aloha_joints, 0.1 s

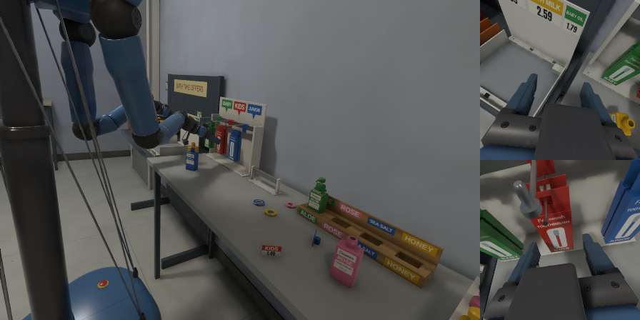R joints -40 20 81 -47 -61 56, 636 65 145, 86 -11 -50, -13 -99 0, 74. L joints 15 -6 127 0 -66 0, 539 339 200, 79 21 -57, 26 -97 0, 74. Torso joints 718. Base. Camera -146 -933 421, 68 68 -28, 73 -68 10
[0.261, -0.100, 2.210, -0.003, -1.151, 0.001, 0.79, -0.699, 0.342, 1.422, -0.818, -1.068, 0.973, 0.79, 0.718, 0.000, 0.000, 0.000]

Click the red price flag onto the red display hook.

[0.259, -0.100, 2.211, -0.005, -1.151, 0.003, 0.79, -0.695, 0.241, 1.569, -0.780, -1.105, 0.887, 0.76, 0.718, 0.000, 0.000, 0.000]
